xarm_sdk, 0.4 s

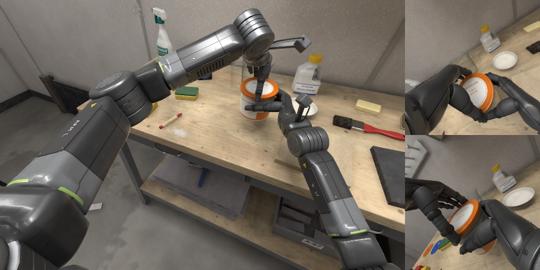R 660 120 1025, 29 94 -17, 96 -28 9, 96, tips 13 -11 123, 20 106 123, 2 103 126, -14 100 122, -28 101 104. L 662 119 1068, 11 -8 -99, -99 -9 -10, 96, tips 16 18 121, 21 -108 123, 4 -110 123, -12 -107 121, -27 -100 105. Camera 93 38 1384, 65 33 -69, 44 -90 -2
right.set_servo_cartesian([659.6, 120.3, 1025.1, 153.0, -78.7, 100.4])
right.set_gripper_position(850)
right.move_thumb(13.1, -11.2, 123.1)
right.move_index(19.7, 106.3, 122.6)
right.move_middle(2.3, 102.5, 125.6)
right.move_ring(-14.0, 100.3, 121.8)
right.move_little(-27.8, 101.0, 104.1)
left.set_servo_cartesian([662.3, 119.5, 1068.1, -174.4, -5.3, -85.4])
left.set_gripper_position(850)
left.move_thumb(15.6, 17.6, 121.0)
left.move_index(21.2, -108.0, 123.2)
left.move_middle(4.4, -110.3, 123.5)
left.move_ring(-12.3, -107.0, 121.4)
left.move_little(-27.2, -99.7, 104.7)

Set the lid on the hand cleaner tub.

right.set_servo_cartesian([659.0, 120.3, 1027.6, 152.5, -78.8, 100.9])
right.set_gripper_position(756)
right.move_thumb(20.0, 25.8, 127.0)
right.move_index(19.8, 89.3, 126.6)
right.move_middle(3.8, 87.9, 126.5)
right.move_ring(-12.6, 94.5, 122.8)
right.move_little(-27.7, 101.3, 104.5)
left.set_servo_cartesian([662.7, 119.6, 1061.2, -177.9, -5.3, -85.0])
left.move_thumb(15.9, 3.8, 124.8)
left.move_index(20.5, -103.9, 124.3)
left.move_middle(4.8, -108.1, 123.8)
left.move_ring(-12.6, -105.1, 122.2)
left.move_little(-27.7, -101.2, 103.4)
